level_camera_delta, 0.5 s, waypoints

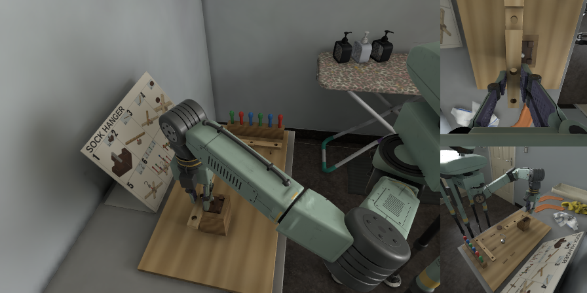R -98 570 405, 0 100 1, 97 1 -25, 23. Base. Camera 757, -6 70 72, 100 9 0

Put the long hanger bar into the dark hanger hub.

R510505468499500499477 B500500500
